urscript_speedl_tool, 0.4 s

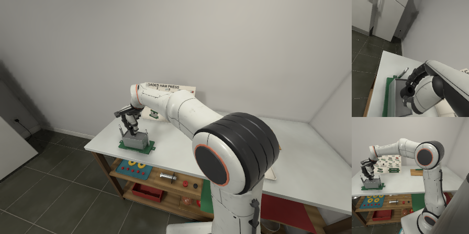R -253 479 542, 0 100 0, -72 0 70, 31, tips 21 40 176, 33 93 178, 8 93 177, -14 61 79, -31 60 72. Base. Camera 625, 0 59 81, 100 0 0

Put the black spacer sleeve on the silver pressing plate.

speedl(in_tool([-0.001, 0.000, 0.024, 0.01, 0.00, 0.00]), a=5)
rq_move(224)
set_thumb([0.000, 0.000, 0.000])
set_index([0.000, 0.000, 0.000])
set_middle([0.000, 0.000, 0.000])
set_ring([0.000, 0.000, 0.000])
set_little([0.000, 0.000, 0.000])
set_base([0.000, 0.000, 0.000])
